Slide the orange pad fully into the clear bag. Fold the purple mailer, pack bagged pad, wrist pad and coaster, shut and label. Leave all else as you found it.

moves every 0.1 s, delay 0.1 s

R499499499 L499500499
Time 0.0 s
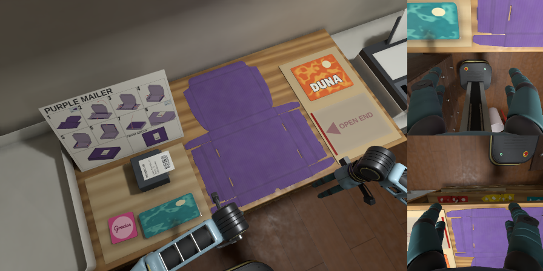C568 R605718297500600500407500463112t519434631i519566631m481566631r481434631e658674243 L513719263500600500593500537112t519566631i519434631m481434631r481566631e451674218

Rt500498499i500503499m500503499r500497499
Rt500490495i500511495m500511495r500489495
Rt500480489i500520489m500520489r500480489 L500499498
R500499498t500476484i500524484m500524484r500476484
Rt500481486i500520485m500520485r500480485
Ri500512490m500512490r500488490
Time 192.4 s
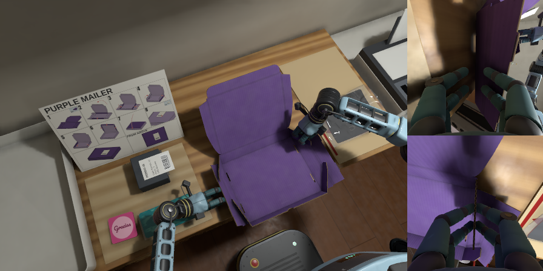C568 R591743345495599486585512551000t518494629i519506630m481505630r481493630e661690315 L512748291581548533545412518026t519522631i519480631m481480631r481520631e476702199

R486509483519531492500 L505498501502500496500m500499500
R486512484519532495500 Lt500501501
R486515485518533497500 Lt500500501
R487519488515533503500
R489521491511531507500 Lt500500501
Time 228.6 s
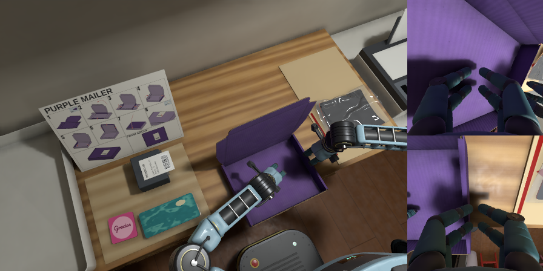C568 R601743326500600500591500541009t518488626i519513628m481513628r481488627e675684311 L563752311539585536562447557012t519514631i519486631m481486631r481514631e488686239

R500508500t500494503r500493503
Rt500493503r500492503
Rt500492504r500491504 Li500477504
Rt500491503r500490504 Lm500477504
Rt500490503r500489504
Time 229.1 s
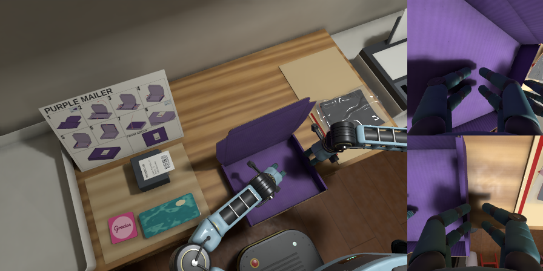C568 R601743327499600501591500541018t518485629i519520630m481520631r481485628e676684311 L563752311539584536562446557012t519514631i519485631m481486631r481514631e488686240

R499509500499500499500t501490503r500488504
Rt501489503r500488504
R499505497t501489503r500487504 Lm500477505
R501497493t501488504r500486504
R504492486t500488504r500486504 Li500477505
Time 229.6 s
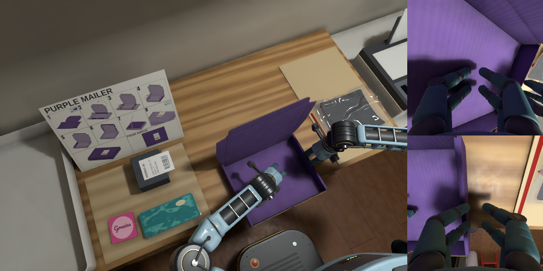C568 R602743327499600500591501541020t519483629i519520630m481520631r481484629e676684311 L563752311539585536562447557012t519514631i519485631m481486631r481514631e488686240

R508492475t500488503r500486503
R511496468r500492502 Li500478505
R514500467t500503499r500504499e516496492
R512503473t499507498m500501500r500508498
R508508483
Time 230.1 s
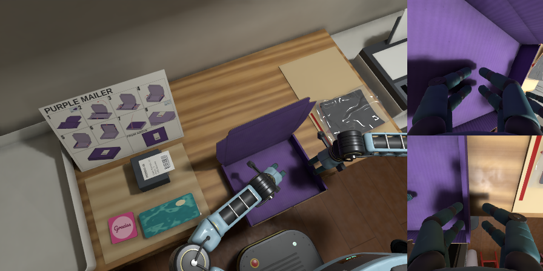C568 R605741317500600500591500541032t519472633i519520630m481520631r481471633e681683308 L563752311539584536562447557012t519514631i519486631m481486631r481514631e488686239

R503511492t500504499i500501501
R500513498
R500512499r500501500
R501512500
Rr500500501
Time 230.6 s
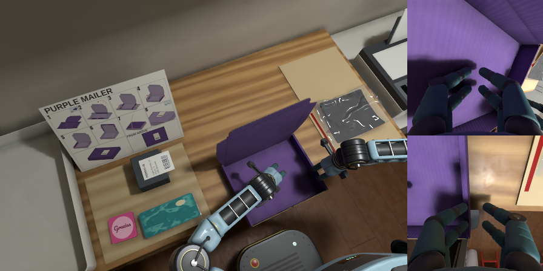C568 R607743313499600500591501541025t519480630i519521631m481521631r481479630e683683307 L563752311539584537562446557012t519514631i519486631m481486631r481514631e488686240

hold
hold
Rt500498502r500499502
R502503501t500497502i500501500m500501501r500498502 L500504500t500505500i500472503m500471503r500505500
R503490503t500496502r500497502 L500491500i500471503
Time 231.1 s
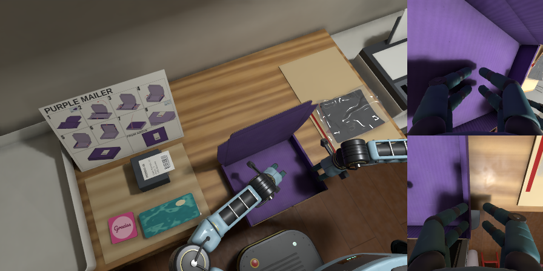C568 R606743313498600500591502541025t519480630i519521631m481521631r481480630e684684307 L563752311539584537562446557011t519514631i519486631m481486631r481514631e488686240

R504478506t500495502i500502500m500502501r500496502 L499477499t500508500i500466501m500466501r500508500
R506468508500500500500m500502500 L498467497i500470500m500469500
R514468513498500504500t500499499i500502499r500499499 L491464490499498501500t500508500i500476497m500476497r500508500
R529477524496500510500i500502500 L479469478495494504500i500506499m500506499
R542488536493500516500i500502500m500502500r500499499 L467476468491489506500t500507500i500514499m500514499r500508500
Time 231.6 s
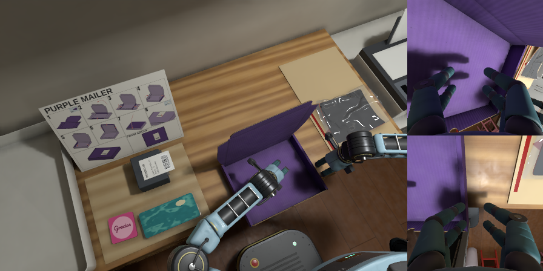C568 R609735316498600499591503541032t519475632i519523631m481523631r481476632e686682305 L562743310539585536562447558054t519523631i519453633m481453633r481523631e488683237

R550494544492501519500 L458482461488487507500t500505500i500516499m500517499e487486463
R552497546491501520500t500499500i500502500m500502500 L453484457486486508500t500507500i500506499m500506499r500508500
R552498546492501520500r500499500 L451486455485486508500
R552499546492501520500t500498500i500502500m500502500r500498500 L450486455485485508500t500508500i500495500m500495500r500509500
R553499546492501519500 L450486455485485508500
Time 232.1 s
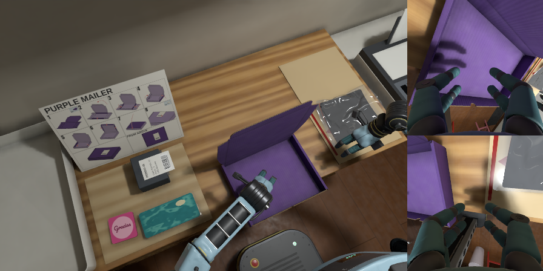C568 R628731333471595487587532538034t519475631i519525631m481525631r481475631e703691294 L544734295525593528554463575051t519533631i519466631m481466631r481532631e482678221

R553499546492500519500t500498500m500502500e501503499 L450486455485485509500t500508500i500492500m500492500r500509500
R552499546492500520500i500501500e493500508 L450487454485486509500r500506500
R551499546492501520500t500499500i500502500m500502500r500498500 L450487455485486509500t500508500i500492500m500492500r500508500
R551499546492501519500t500499500 L450488457485486509500
R543499540493501517500 L450489459487485508500t500507500i500492500m500493500r500508500
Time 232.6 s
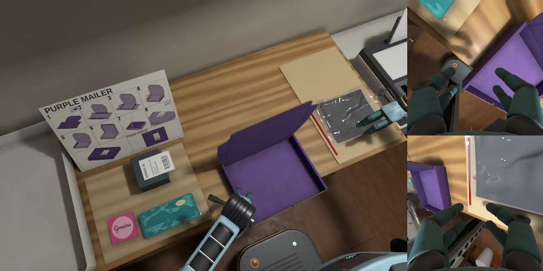C568 R650730352444579475573561532038t519473631i519527631m481527631r481473631e704693293 L523728276509599513539484591070t519543631i519457631m481457631r481543631e478680204

R527499525 L447492462489484506500
R511500511 L443495465492483504500t500506500i500493500m500493500r500507500
R502499502500500501500 L439499469495481502500
L436502471497480501500t500506500i500494500m500493500r500506500
L435504474498480501500
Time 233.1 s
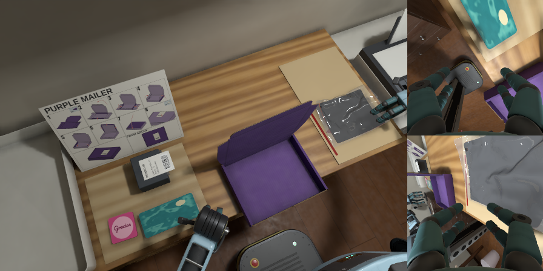C568 R662730363433568471563573527040t519472631i519528631m481528631r481472631e694694302 L500725261501600501517499599088t519552631i519448632m481448632r481552632e477689190

L435504475499480501500t500506500i500493500m500493500r500506500
L435504475499480502500
L435504474499480502500t500506500i500493500m500494500r500507500
L435504474499480502500
L435504475499480501500t500506500i500494500m500494500r500506500
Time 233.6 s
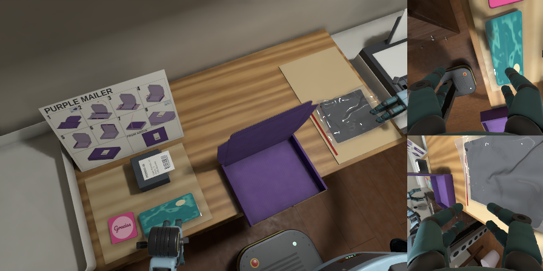C568 R661730363433568471563573527040t519472631i519528631m481528631r481472631e694694302 L472726251501600500488500599104t519560631i519440632m481440632r481560632e479697179

L434504475499480501500
L442504477499482501500
L462503484
L483501492500494502500
L495500497
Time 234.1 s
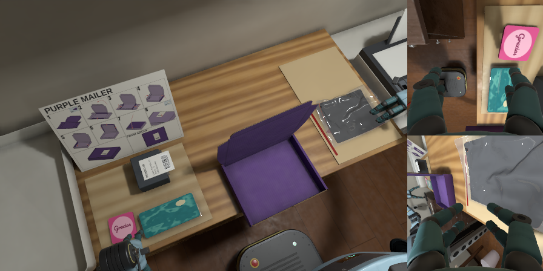C568 R661730363433568471563573527040t519472631i519528631m481528631r481472631e694694302 L448728242502600499462501593112t519566631i519434631m481434631r481566631e480698178

hold
hold
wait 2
R501500499
R502499498 L500500499
hold
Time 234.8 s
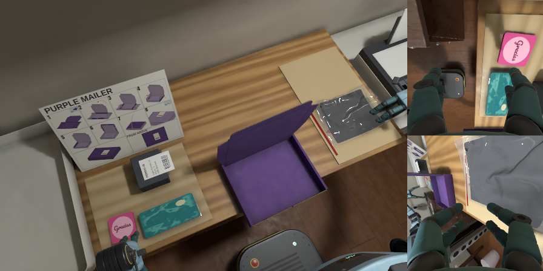C568 R661730363433568471563573527040t519472631i519528631m481528631r481472631e694694302 L446728241500600500461501592112t519566631i519434632m481434631r481566631e480698178

hold
hold
hold
R501500499 B504495500
B512484499
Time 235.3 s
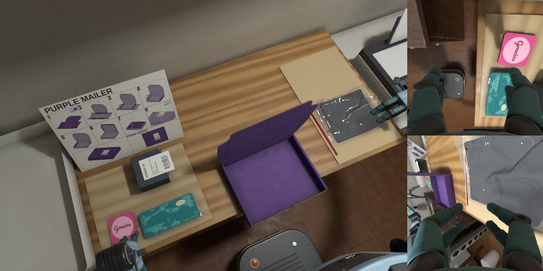C568 R662729363433568471563573527040t519472631i519528631m481528631r481472631e694694302 L446728242500600500461501592112t519566631i519434632m481434631r481566631e480698178

B521472499
B528462498
B532456498
B533455498
B530459498
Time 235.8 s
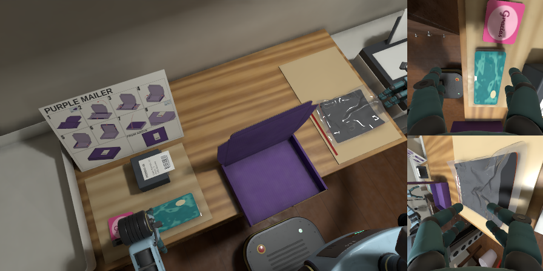C568 R674730382432568471563573526040t519472631i519528631m481528631r481472631e704694319 L458728262500600499461501592112t519566631i519434632m481434631r481566631e490698195

B524467498
B516478499
hold
hold
hold
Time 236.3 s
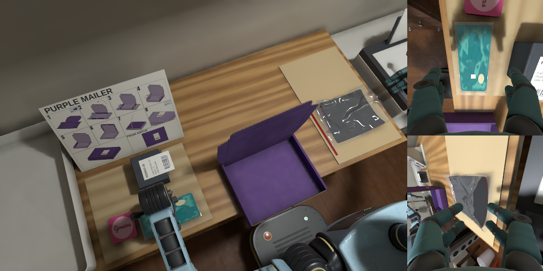C568 R684730396432568472563573526040t519472631i519528631m481528631r481472631e715694334 L466728276500600499461501592112t519566631i519434632m481434631r481566631e499698211

hold
hold
hold
hold
hold
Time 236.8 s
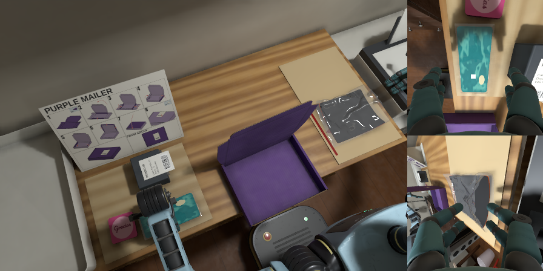C568 R683730395432568472563573526040t519472631i519528631m481528631r481472631e715694334 L466728276500600499462501592112t519566631i519434632m481434631r481566631e499698211

hold
hold
hold
R493508496 L502522499
R485515493500500501500m500499500r500501500 L503544498
R480519491499500502500 L503555498
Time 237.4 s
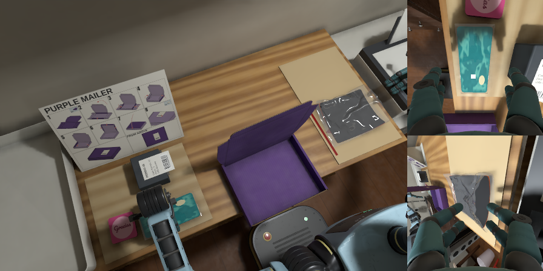C568 R682730395432568472563573526040t519472631i519528631m481528631r481472631e715694333 L466730276500600499461501592112t519566631i519434632m481434631r481566631e499698211

R479519491t500501500i500499500m500498500r500502500 L502552498501501500500
R481517491t500504499i500493498m500493498r500507498 L501541499
R482515491500501501500t500501500i500499500m500499500r500501500 L501530499t500499500i500501500m500501500r500499500
R483513491500501502500t500505499i500492498m500492498r500508498 L501517499t500495501i500508502m500508502r500492502
R484511491t500504501i500497501m500497501r500504501 Lt500496500i500505500m500505500r500496500
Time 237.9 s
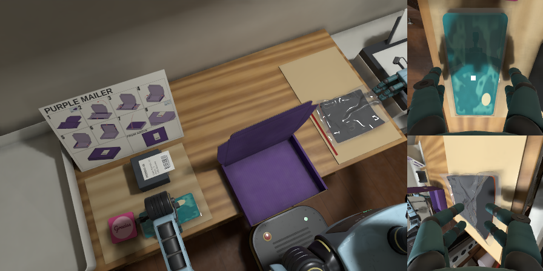C568 R674738391431567471562574525034t519474631i519525630m481524631r481476631e718697331 L467750275500600500462501593112t519566631i519434632m481434632r481566632e501701207

R488508493t500511500i500489500m500489500r500511500 Lt500496499r500497499
R493505496t500511501i500490501m500490501r500510501 Lt500497499i500501498m500501498r500499498
R497502498t500503499i500496499m500496499r500504499 Lt500496500i500502499m500502499r500497499
Rt500509497i500486495m500486495r500514495 Lt500496500i500503500m500503500r500496500
Rt500503499i500497499m500497499r500503499 Lt500497501i500504501m500504501r500495501
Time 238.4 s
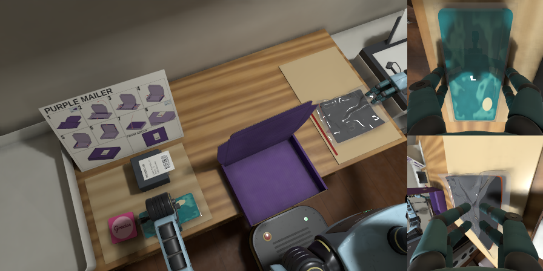C568 R669742389430566472561575525013t519485631i519515631m481514631r481486631e720698329 L467752275500600500462500593103t519559631i519440631m481440631r481560631e501701207

Rt500508498i500490497m500490497r500510497 Lt500491501i500514502m500514502r500486502
Rt500500501i500501502m500501502r500500502 Lt500496500i500509500m500509500r500496500
Rt500501502i500500503m500500502r500501502 Lt500501500i500500499m500500499r500499500
Rt500501502i500501503m500499502r500501502 Lt500492501i500511502m500512502r500486502
Rt500503501i500498501m500497501r500503501 Lt500483502i500524503m500524503r500472502
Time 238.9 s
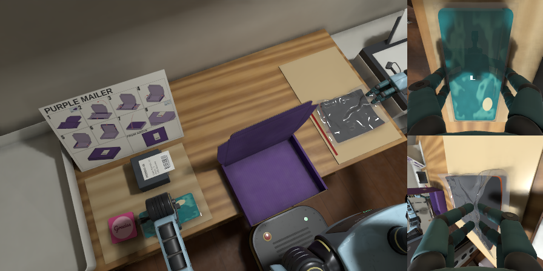C568 R669742389430566472561575525002t519490630i519508630m481509630r481492630e720698329 L467752275500600500462500593095t519556631i519445631m481445631r481556631e501702207

Rt500505500i500495500m500496500r500505500 Lt500478501i500532501m500532501r500466500
Rt500506500i500495500m500494500r500506500 Li500532500m500532500
Rt500506499i500494499r500507499 Li500532500m500532500
Rt500507499i500493499m500493499r500507499 Lt500481501
Rt500508496i500490495m500490495r500511495
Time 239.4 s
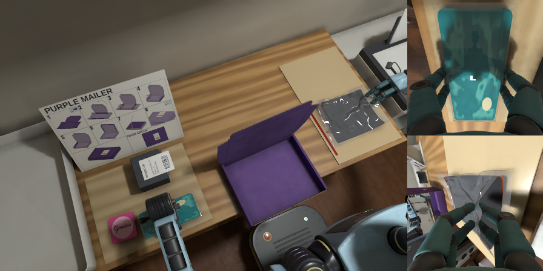C568 R669742389430566472561575525000t519493633i519508633m481508633r481493633e720698329 L467752275500600500462500593092t519553632i519445632m481445632r481553632e501702207

Rt500516492i500479489m500479488r500522488
Rt500522487i500469481m500469480r500531480
Rt500523487i500468480m500467479r500532479
hold
hold
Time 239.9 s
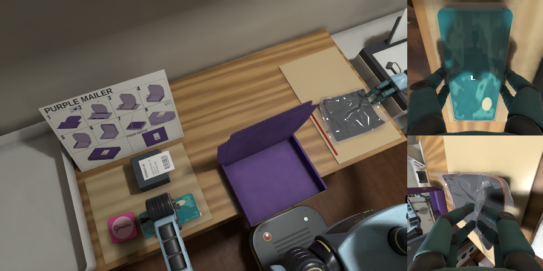C568 R669742389430566471561575525000t518495632i519507632m481507632r481495632e720698330 L467752275500600500462500593092t519553632i519445632m481445632r481553632e501701207

Ri500469480m500469480
hold
hold
hold
hold
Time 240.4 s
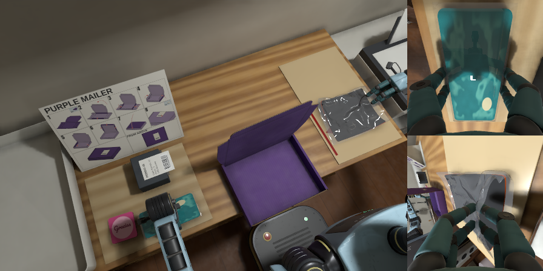C568 R669742389430566472561576525000t518496631i519507632m481506632r481495632e720698329 L467752275500600500462500593092t519553632i519445632m481445632r481553632e501701207

hold
hold
R500498499 L500498499
R498488497501500498500 L500486499
R495477495502500496500 L500473499
R493469493503500494500 L501464499
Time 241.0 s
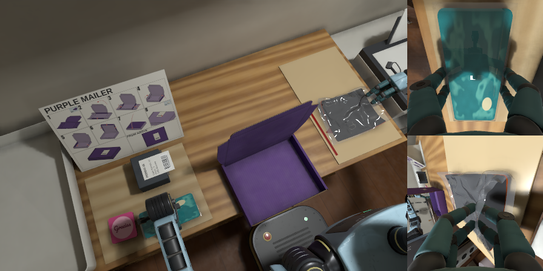C568 R669741389430566472561575525000t518496631i519507632m481506632r481495632e720698329 L467751275500600500462500593092t519553632i519445632m481445632r481553632e501701207

R492466492503500493500 L501460499
R492466492502500493500 L501459499
R490465491503499493500 L501461500
R485463489503499492500 L500472500
R481460487504500491500 L500484499
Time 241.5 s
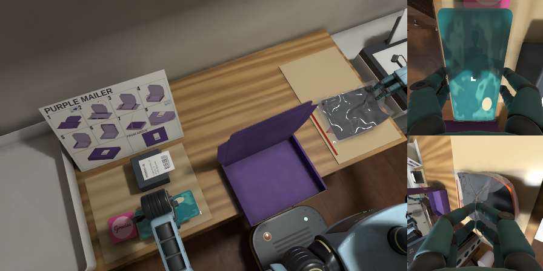C568 R665727386437574475568568528000t518496631i519507632m481506632r481495632e722694327 L467735275500600500462500593092t519553632i519445632m481445632r481553632e500699209

R478458485504500490500e495482502
R477458484504500490500e492482505
R477459484504500490500e489481507
R477459483504500490500e487482508
R478459482504500491500e486481508
